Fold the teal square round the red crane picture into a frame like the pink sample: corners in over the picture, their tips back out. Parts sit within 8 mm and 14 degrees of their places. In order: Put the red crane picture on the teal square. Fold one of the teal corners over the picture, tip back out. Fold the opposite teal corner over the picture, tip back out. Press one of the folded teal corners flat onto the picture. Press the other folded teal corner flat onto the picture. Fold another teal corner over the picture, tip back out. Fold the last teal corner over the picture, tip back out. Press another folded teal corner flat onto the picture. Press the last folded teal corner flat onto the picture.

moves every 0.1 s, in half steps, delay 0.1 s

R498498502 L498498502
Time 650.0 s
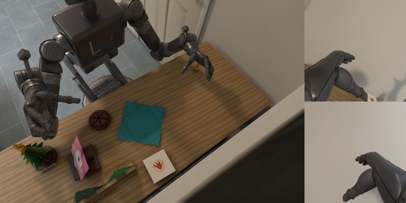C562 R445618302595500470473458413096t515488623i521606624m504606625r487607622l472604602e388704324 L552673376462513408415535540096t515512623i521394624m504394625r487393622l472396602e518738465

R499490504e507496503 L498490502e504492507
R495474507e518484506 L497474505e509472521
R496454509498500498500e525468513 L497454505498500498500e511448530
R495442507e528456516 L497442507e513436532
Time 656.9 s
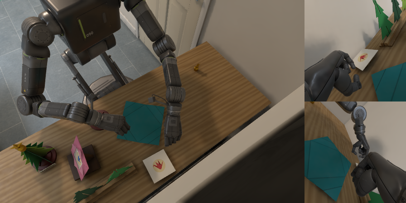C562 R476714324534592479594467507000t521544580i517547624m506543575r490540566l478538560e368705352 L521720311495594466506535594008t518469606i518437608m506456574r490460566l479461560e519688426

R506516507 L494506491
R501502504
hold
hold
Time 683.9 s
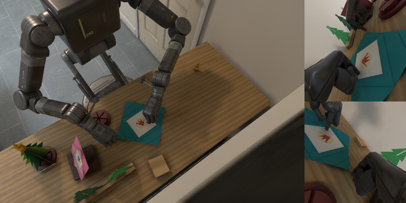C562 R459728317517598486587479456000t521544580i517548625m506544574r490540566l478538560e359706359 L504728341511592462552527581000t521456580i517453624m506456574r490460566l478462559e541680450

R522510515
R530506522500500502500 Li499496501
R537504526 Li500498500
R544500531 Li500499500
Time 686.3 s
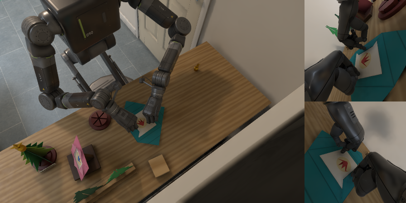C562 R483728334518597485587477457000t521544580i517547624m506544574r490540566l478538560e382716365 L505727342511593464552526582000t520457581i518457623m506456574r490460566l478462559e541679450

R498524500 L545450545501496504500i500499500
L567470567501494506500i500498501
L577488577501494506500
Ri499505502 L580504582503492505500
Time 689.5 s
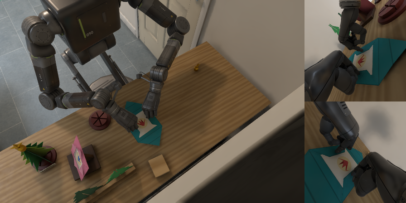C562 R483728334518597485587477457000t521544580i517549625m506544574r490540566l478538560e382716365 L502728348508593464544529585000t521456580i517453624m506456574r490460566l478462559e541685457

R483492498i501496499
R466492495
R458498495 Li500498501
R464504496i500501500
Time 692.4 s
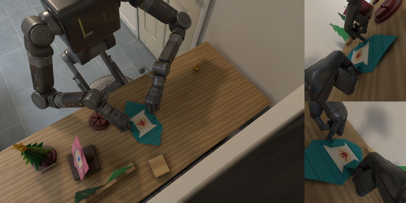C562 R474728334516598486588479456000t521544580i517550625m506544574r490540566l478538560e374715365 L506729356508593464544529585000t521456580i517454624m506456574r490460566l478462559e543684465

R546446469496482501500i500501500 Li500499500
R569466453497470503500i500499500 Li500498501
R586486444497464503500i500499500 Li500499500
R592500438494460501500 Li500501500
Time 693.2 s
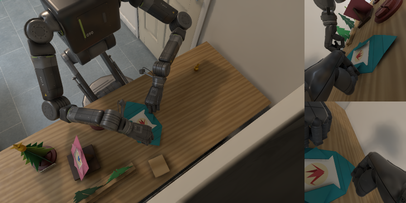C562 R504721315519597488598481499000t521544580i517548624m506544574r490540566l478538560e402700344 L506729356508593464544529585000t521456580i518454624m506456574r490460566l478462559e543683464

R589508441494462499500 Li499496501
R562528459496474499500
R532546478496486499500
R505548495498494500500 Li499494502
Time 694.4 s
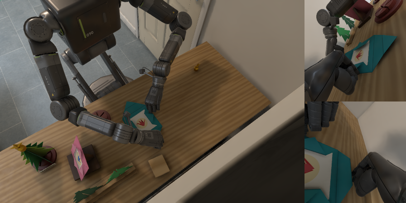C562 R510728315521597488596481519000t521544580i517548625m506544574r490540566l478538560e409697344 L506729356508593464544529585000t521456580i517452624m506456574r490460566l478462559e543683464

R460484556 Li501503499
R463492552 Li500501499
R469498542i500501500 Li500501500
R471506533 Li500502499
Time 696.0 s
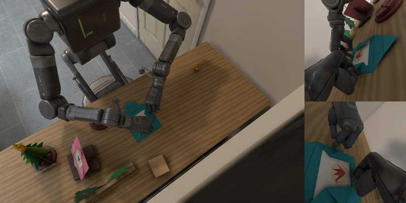C562 R499728331523597488596479519000t521543580i518545624m506544574r490540566l478538560e393704348 L506729355508593464544529585000t521456580i518457623m506456574r490460566l478462559e543683464

L505514505i501506497
L505494505i501505497
Ri499504501 L492472510
L469452517500498500500i500500501
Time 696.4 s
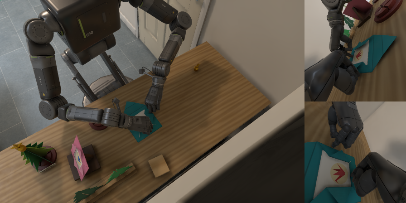C562 R499728331523597488596479519000t521543580i518545624m506544574r490540566l478538560e393704348 L506728356509594466544527586000t521456580i519461621m506456574r490460566l478462559e543683464

L439456528498496498500i498493504
Ri499506502 L417478541i498492504
Ri499507502 L404494547498496498500i499494502
L400502549498494498500
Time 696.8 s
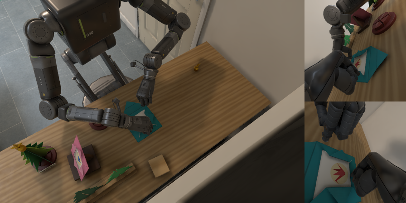C562 R499728331523597488596480519000t521543581i518545624m506544574r490540566l478538560e393704348 L494721363510593465542528586000t521456580i517454624m506456574r490460566l478462559e542686466

Ri499506502 L400504547497492497500
L402506547e449558493
Ri499506502 L421518539500496498500i500498501e454548498
Ri499507502 L454538525e468536511
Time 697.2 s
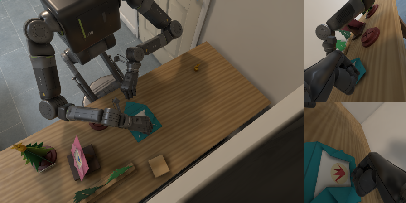C562 R499728331523597488596480519000t521544580i517546624m506544574r490540566l478538560e393704348 L474722372513592464539529587000t521456580i518454624m506456574r490460566l478462559e533698466

L486550509e479524517
Ri499507502 L502542498500500500500e491512514
L511524487
Ri498508502 L518512480
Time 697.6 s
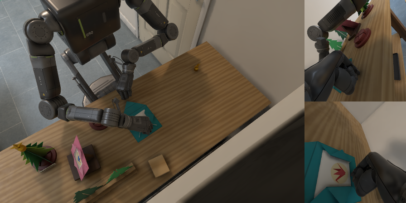C562 R498728331523597488596480519000t521544580i517547624m506544574r490540566l478538560e392704348 L470729374513592463539529587000t521456580i518454624m506456574r490460566l478462559e528703468

L528512469
L534510459i499497501
Ri498509502 L537504455i499496501
L541496447
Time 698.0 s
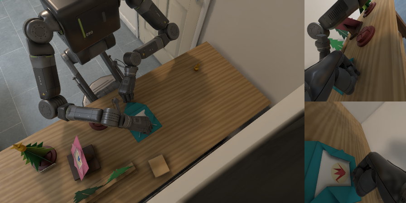C562 R498728331523597488596480519000t521544580i517547624m506544574r490540566l478538560e393704348 L475729368513592463539529588000t521456580i518455624m506456574r490460566l478462559e530700465

L544488443
L543480439i499495501
L540482444
L536492453i499497501
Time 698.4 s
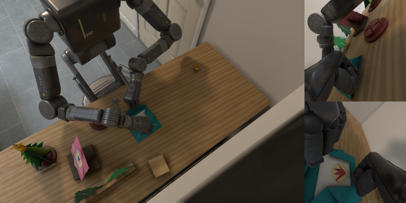C562 R498728330523597488596480519000t521544580i517546624m506544574r490540566l478538560e393704348 L482727358514592464539528588000t521456580i517454624m506456574r490460566l478462559e532697460

Ri498511502 L534502461
L532506468i499497501
Ri498511503 L523508476i500499500
Ri498512503 L513508487
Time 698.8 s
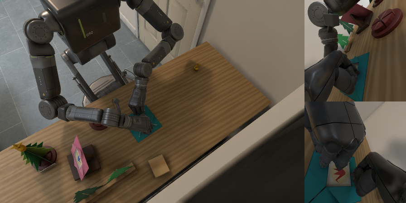C562 R498728330523597488596480519000t521544580i517547624m506544574r490540566l478538560e392704348 L488727351514592464539528588000t521456580i517451625m506456574r490460566l478462559e534693455

Ri498513503 L505510495i500501500
L502514500i500501500e500500500
L502518502
Ri498513503 L502524502
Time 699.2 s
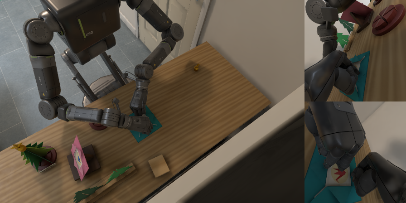C562 R498728330523597488596480519000t521544580i517548624m506544574r490540566l478538560e392704348 L489728350514592463539529587000t521456580i517452624m506456574r490460566l478462559e534693455

Ri498514503 L502528502
Li500499500
Ri498514503
Ri497515503
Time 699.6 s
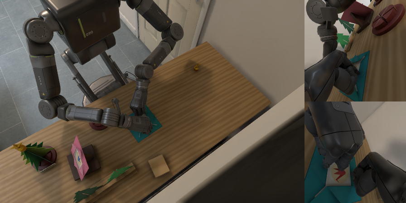C562 R498728330523597488596480519000t521544580i517548624m506544574r490540566l478538560e392704348 L489728350514591462539530587000t521456580i517453624m506456574r490460566l478462559e534693455

Li500499500
hold
hold
R502512500
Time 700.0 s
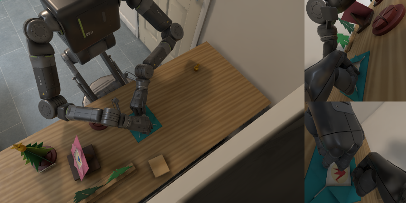C562 R498728330523597488596480519000t521544580i517548625m506544574r490540566l478538560e392704348 L489728350514591462539531587000t521456580i517453624m506456574r490460566l478462559e534693455

R503500495
R504496483
R505494466i498510501
R502496456i500502500
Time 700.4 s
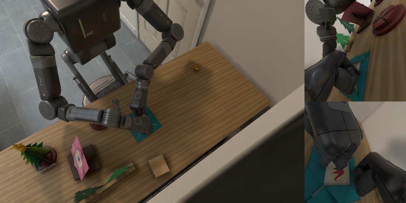C562 R498728328521597489596481519000t521544580i516558627m506544574r490540566l478538560e393703346 L489728350513591462539531587000t521456580i518454624m506456574r490460566l478462559e534694455

R502500456i501496499
R502504471i502490498
R501506485i501493498
R501510496
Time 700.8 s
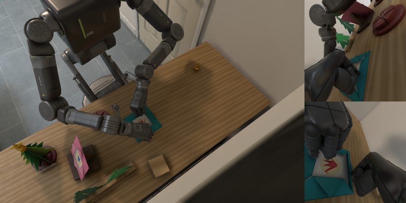C562 R499728322521597489596481519000t521544580i517549625m506544574r490540566l478538560e395701345 L489728350513591462539531587000t521456580i518454624m506456574r490460566l478462559e534694455

R500516498
R500522498i500498499
R500528498i500498499 Li500497501
R498530498
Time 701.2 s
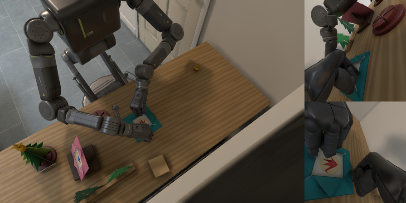C562 R499729322523597488596480519000t521544580i517547624m506544574r490540566l478538560e395702345 L489728350513591462539531587000t521456580i517453624m506456574r490460566l478462559e534693455

hold
Ri500500501 Li500497501
Ri500501501
Ri500499500 Li499496501
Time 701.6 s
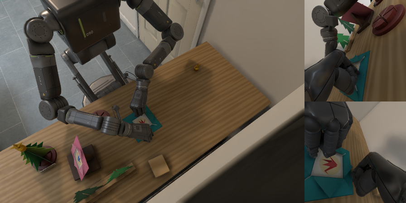C562 R499729322523597488596479519000t521544580i517546624m506544574r490540566l478538560e394702345 L489728350513591462539531587000t521456580i517453624m506456574r490460566l478462559e534694455

Ri500502501 L502520500
L502506500
Ri499503501 L502498508
L501494522i499496501
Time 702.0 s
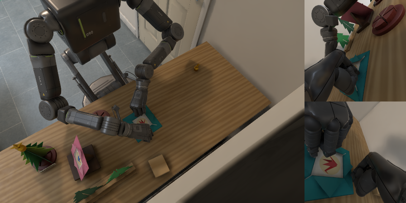C562 R499729322523597488596479519000t521544580i518546624m506544574r490540566l478538560e394702345 L489728351514592463539529588000t521456580i517452625m506456574r490460566l478462559e534693455

L502494536i499495501
Ri499504501 L504498542i500498501
L504502534i500499500
Ri499504501 L503506520i500501500
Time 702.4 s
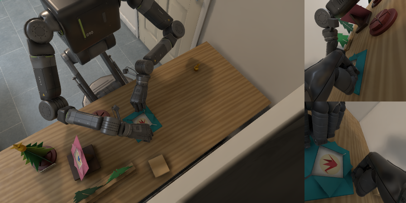C562 R499729322523597488596479519000t521544580i517546624m506544574r490540566l478538560e394702345 L489727357514592464538529588000t521456580i517451625m506456574r490460566l478462559e535693460

Ri499503501 L501510506
L500514500i500499501
Ri499504501 L502518498i500501500
Ri499505502 L502524498
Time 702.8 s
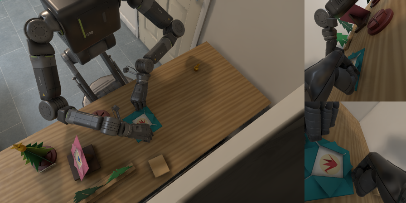C562 R499729322523597488596479519000t521544580i517546624m506544574r490540566l478538560e394702345 L489729359514592463539529587000t521456580i517452625m506456574r490460566l478462559e535694463

L502528500
Ri499506502
L502530502
Ri499504501
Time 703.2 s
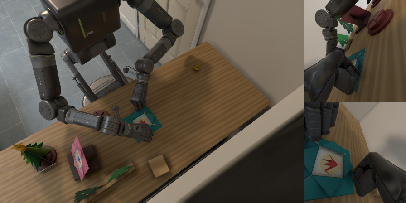C562 R499729322523597488596479519000t521544580i517547624m506544574r490540566l478538560e394702345 L489729359514591462539531587000t521456580i517452624m506456574r490460566l478462559e535694463

Ri499505502
R498526498
R498508498 Li500499500
R498484498
R491448498e499490488 Li500499500
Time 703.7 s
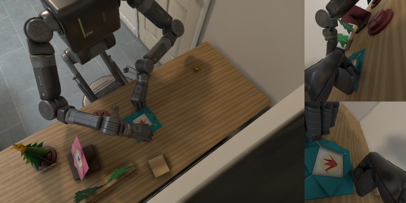C562 R499729322522597488596480519000t521544580i517548625m506544574r490540566l478538560e394702345 L489729359513591461539531587000t521456580i517453624m506456574r490460566l478462559e535695463

R478416495i500501500 Li500498501
R449410491i500498500 Li499496501
R425418486 Li500497501
R411428486 Li500499500
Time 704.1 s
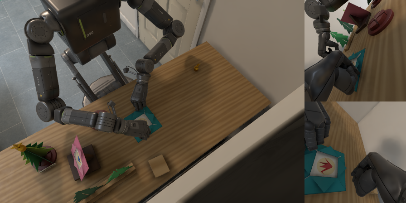C562 R492714321521597488596481519000t521544580i517548625m506544574r490540566l478538560e389697341 L489729359513591462539531587000t521456580i517453624m506456574r490460566l478462559e535695463

R411436486
R426450488i500499500
R449464491 L500528502i500499501
R474482496i500499500
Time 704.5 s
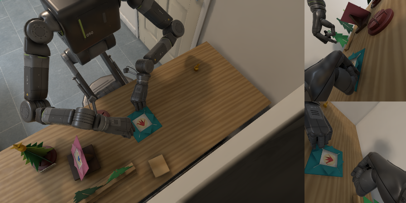C562 R476702318522597488596481519000t521544580i517548625m506544574r490540566l478538560e376693338 L489729358513591462539531587000t521456580i518454624m506456574r490460566l478462559e535695463

L500524502i500497501
L502508502
L503484503i500497501
L506450509
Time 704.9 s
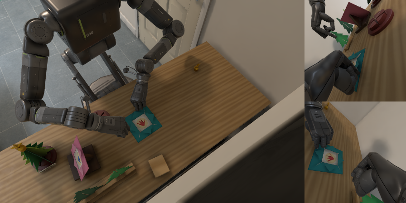C562 R474701318521597488596481519000t521544580i517547624m506544574r490540566l478538560e376692338 L489729359513592463539529587000t521456580i517452625m506456574r490460566l478462559e536694463

L512414518i499500500e533452499
L530408542i500501500
L545416564
L555428578
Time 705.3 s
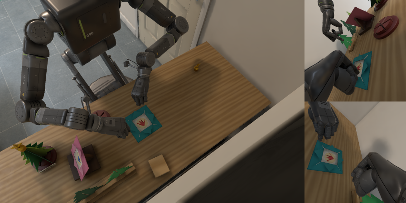C562 R474701318521597489596481519000t521544580i517547624m506544574r490540566l478538560e376692338 L493714364514592464539529588000t521456580i517451625m506456574r490460566l478462559e543684467

L554432576i500501500
L545446562
L533460544
L516480523
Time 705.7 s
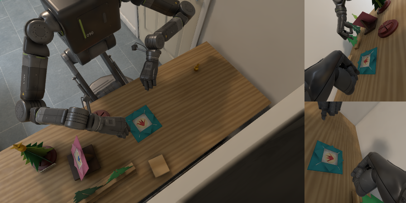C562 R474701318521597489596481519000t521544580i517547624m506544574r490540566l478538560e376692338 L502703376514592464538529588000t521456580i517452624m506456574r490460566l478462559e548676479

hold
hold
hold
hold
hold
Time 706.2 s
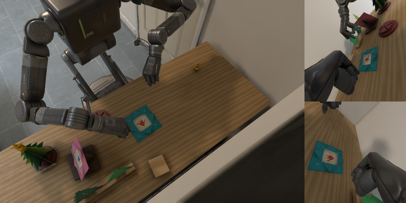C562 R474701318521597489596481519000t521544580i517547624m506544574r490540566l478538560e376692338 L504701379514592464539528588000t521456580i517452624m506456574r490460566l478462559e549673483

R497496503 L500500500
hold
hold
hold
hold
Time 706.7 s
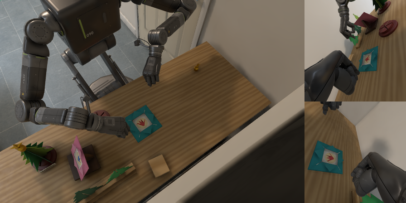C562 R474701318521597489596481519000t521544580i517547624m506544574r490540566l478538560e375692338 L504701378514592464539528588000t521456580i517452624m506456574r490460566l478462559e549673482

hold
hold
hold
hold
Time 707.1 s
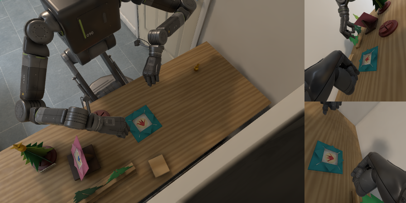C562 R474701318521597489596481519000t521544580i517547624m506544574r490540566l478538560e375692338 L504701378514592464539528588000t521456580i517452624m506456574r490460566l478462559e549673482

hold
hold
hold
hold
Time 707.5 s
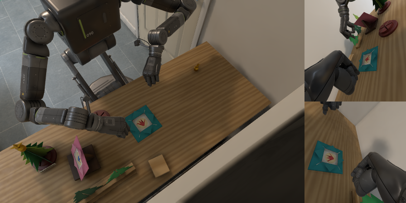C562 R474701318521597489596481519000t521544580i517547624m506544574r490540566l478538560e375692338 L504701378514592464539528588000t521456580i517452624m506456574r490460566l478462559e549673482

done
